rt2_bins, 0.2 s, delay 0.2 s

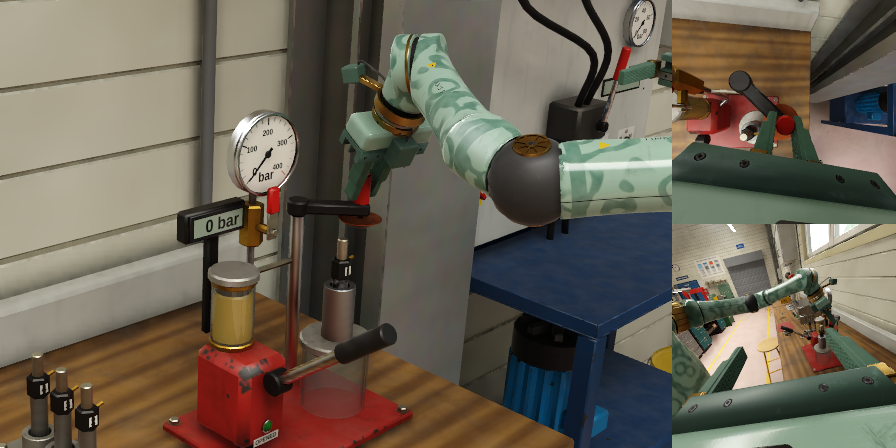R 396 -56 1311, 11 99 -7, 99 -11 1, 110. L 631 289 1167, 45 -8 -89, -18 -98 0, 21. Camera -306 1375 1634, 63 -70 -34, -73 -69 6

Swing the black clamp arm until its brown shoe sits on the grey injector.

0 128 128 128 128 128 128 0 124 138 128 128 129 98 255
